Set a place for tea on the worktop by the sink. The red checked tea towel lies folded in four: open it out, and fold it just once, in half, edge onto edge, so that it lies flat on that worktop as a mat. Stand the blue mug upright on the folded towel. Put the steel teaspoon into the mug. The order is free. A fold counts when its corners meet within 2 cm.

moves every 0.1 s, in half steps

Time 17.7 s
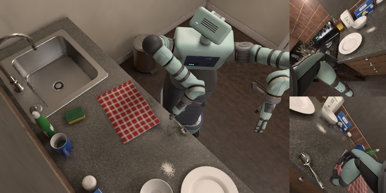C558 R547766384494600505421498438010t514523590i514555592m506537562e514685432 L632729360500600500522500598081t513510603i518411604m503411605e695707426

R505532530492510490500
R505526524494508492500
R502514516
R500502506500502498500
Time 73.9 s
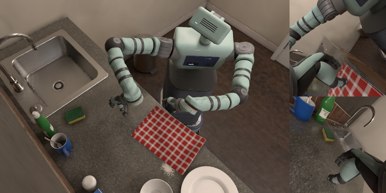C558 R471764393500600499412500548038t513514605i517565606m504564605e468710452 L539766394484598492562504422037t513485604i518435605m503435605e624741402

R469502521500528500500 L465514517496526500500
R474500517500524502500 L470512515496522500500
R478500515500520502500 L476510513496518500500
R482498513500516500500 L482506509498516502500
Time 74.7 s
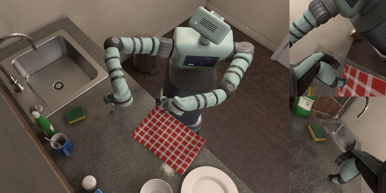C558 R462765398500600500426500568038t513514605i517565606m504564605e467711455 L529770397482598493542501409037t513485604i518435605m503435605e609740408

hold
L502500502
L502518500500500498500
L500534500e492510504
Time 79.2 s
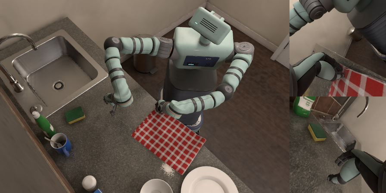C558 R462765398500600500426500567038t513514605i517565606m504564605e466711455 L528781398483598493542501409011t512472605i517448605m503448606e609745408

L498498512t501523498i500479499m500485500
L500486510t501518498i501483499m500491500
L502472504t501510499i500487499m500496500
L506466496502500500500t500500501i500498500
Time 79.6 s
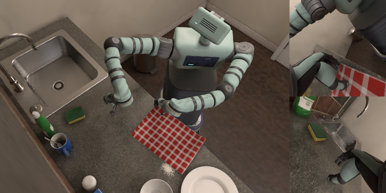C558 R462765398500600500426500567038t513514605i517565606m504564605e466711455 L528778399483598493542501409046t513491603i518429604m503436605e609743409

L510466492504498502500t500496501i500505501
L510470490504498502500t499495501i500507501
L508476490504498500500
L506486496
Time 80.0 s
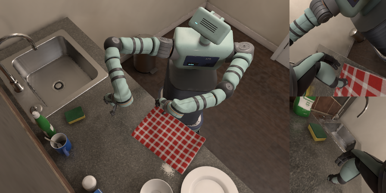C558 R462765398500600500426500567038t513514605i517565606m504564605e466711455 L529773397482598496543504410039t513487605i518435605m503436605e608740409

Lt500499500
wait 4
L504498504
hold
hold
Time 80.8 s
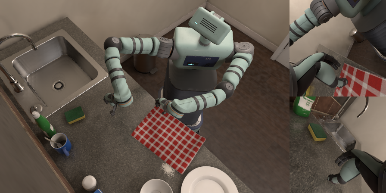C558 R462765398500600500426500567038t513514605i517565606m504564605e466711455 L529772397483598496543504410038t513486605i518435605m503436605e608740409

L500512506
L496528508e492510504
L498532508500502502500e494506502
L500526506e496504502
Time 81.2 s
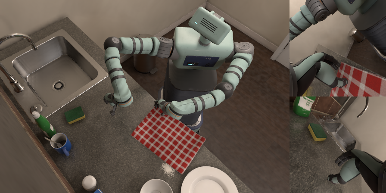C558 R462765398500600500426500567038t513514605i517565606m504564605e466711455 L528778397482598496543504410038t513486605i518435605m503436605e608741409

L502520504500500500500e494504504
L504514504e494504502
L504506504
hold
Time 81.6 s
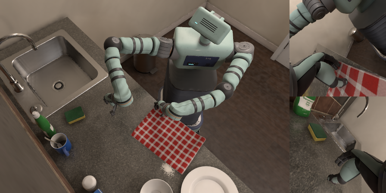C558 R462765398500600500426500567038t513514605i517565606m504564605e466711455 L528781398482598496543504410037t512486604i518435605m503436605e608742409

hold
Lt501497500i500502500m500503500
Lt500495500i500504500m500505500
Lm500505500
L502500502i500504500m500505500
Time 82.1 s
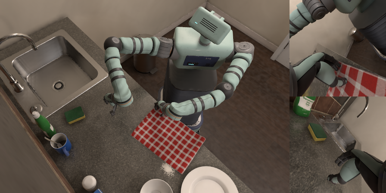C558 R462765398500600500426500567038t513514605i517565606m504564605e466711455 L528781397482598496543504410032t512483605i518438605m503440605e608742409

Lt501495500i500504500m500505500
Lt501495500i500504500m500505500
Lt501495500i500504500m500505500
Lt501494500i500505500m500505500
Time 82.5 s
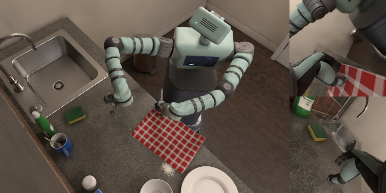C558 R462765398500600500426500567038t513514605i517565606m504564605e466711455 L528781397482598496543504410026t512481605i518441605m503445605e608742409

Lt501494500i500505500m500505500
L504500504t500494500i500505500m500506500
Lt500493500i500506500m500506500
Lt501493500i500506500m500506500
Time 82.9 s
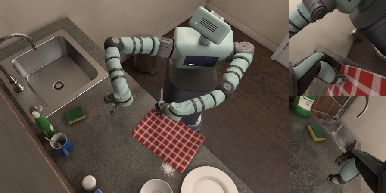C558 R462765398500600500426500567038t513514605i517565606m504564605e466711455 L528781398482598496543504410015t512477605i517445606m503452606e608742409

Lt501492499i500507499m500506499
Lt501491499i500508499m500506499
L502500502t501491499i500507499m500506499
Li500506500m500505500
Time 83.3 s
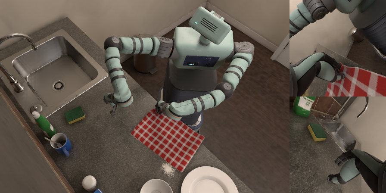C558 R462765398500600500426500567038t513514605i517565606m504564605e466711455 L528781398482598497543505410003t512470605i517451606m503458605e608742409

Lt500493500i500506500m500505500
Lt500493500i500506500
L504500502t501497499i500508499
Lt501496498i500506498
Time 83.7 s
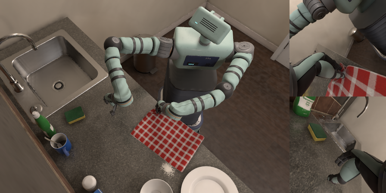C558 R462765398500600500426500567038t513514605i517565606m504564605e466711455 L528781398482598497543505410001t512470606i518455606m503459607e608742409

L504500502t501487496i500507497m501506497
Lt502481494i499509496m501507496
Lt502477493i499510496m501508496
hold
Li499511496
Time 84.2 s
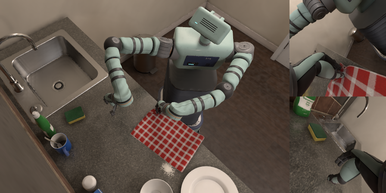C558 R462765398500600500426500567038t513514605i517565606m504564605e467711455 L528781397482598497543505410000t512468606i518455606m502458608e608742409

Lm502509495
hold
L504496502
L506490500502496502500
L508484494504492502500
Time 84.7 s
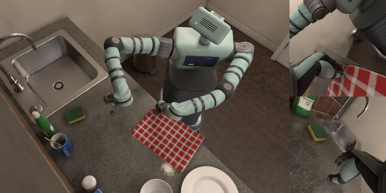C558 R462765398500600500426500567038t513514605i517565606m504564605e466711455 L528780397482598497544505410000t512468606i518456606m504457608e609741409

L510472490506490502500e504506500
L512464488508486504500e508508496
L512462486508484504500e512504496
L512462486508486504500
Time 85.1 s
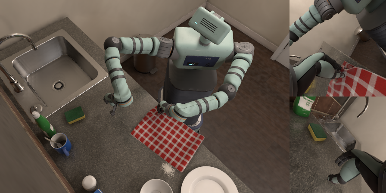C558 R462765398500600500426500567038t513514605i517565606m504564605e466711455 L529775394480598500551510415000t512468606i518456606m504457608e612742407

L512466488508488504500
L510472492506490504500
L506484496502494502500
L504492500
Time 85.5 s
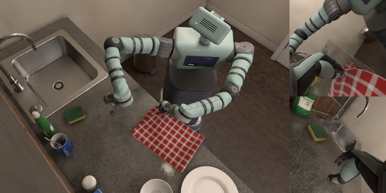C558 R462765398500600500426500567038t513514605i517565606m504564605e466711455 L531769391478597503558516420000t512468606i518456606m504457608e614741406

hold
hold
hold
L504498504
hold
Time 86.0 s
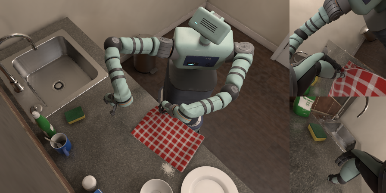C558 R462765398500600500426500567038t513514605i517565606m504564605e466711455 L531768391478597503558516420000t512468606i518456606m504457608e614741406

R504496502500502500500 L508492500502496502500
R508496502 L522472489506488504500
R512496502500502500500 L539452475510482506500
R516496504500504500500 L555438466514476508500
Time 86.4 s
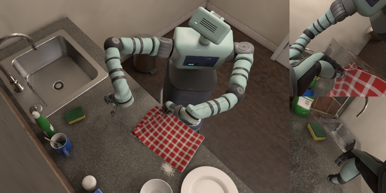C558 R464765398500600500427500569038t513514605i517565606m504564605e467711454 L536761387474596506566522428000t512468606i518456606m504457608e620740403

R518496503500504500500 L561428460516472508500e553496482
R518496503500504500500 L565424456518470507500e546506487
R522498503500504500500 L565426454518470507500e540512491
R530498503500504500500e512490484 L567432450518468507500e536508493
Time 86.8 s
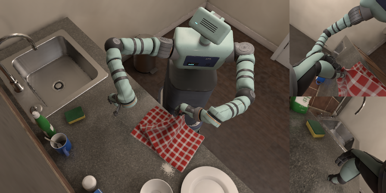C558 R468766398500600500430500571038t513514605i517565606m504564605e467711453 L550745377467593512579535449000t512468606i518456606m504457608e632740399

R540498503500504500500 L566440446518468507500
R548498503502508498500 L566450444518470509500
R552500502502510498500 L562460446518470509500e532500497
R550500502502514498500 L554470448518468509500e528510497
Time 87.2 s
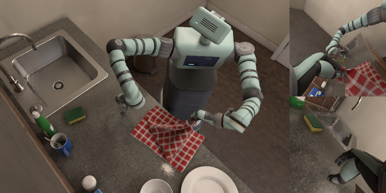C558 R478766398501600501434500575038t513514605i517565606m504564605e470709449 L563735364457589516585546475000t512468606i518456606m504457608e641740398

R550500502502516498500e519494471 L549480450518468509500
R554500502502518498500 L549484452518470509500
R558498504500518498500 L551486450518470509500
R562500504500518498500 L550492448518468509500
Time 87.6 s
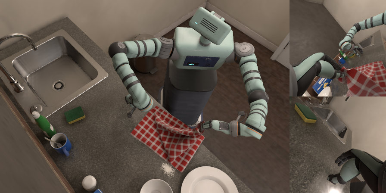C558 R491767398502600501445500584038t513514605i517565606m504564605e473709444 L574732352447583518584553503000t512468606i518456606m504457608e649742398

R564500504502520496500e521502465 L550494446516468510500
R568502502502520496500 L550496444516470510500
R570502502502518498500 L550498444518470509500
R570502504502518498500 L550498444518468509500
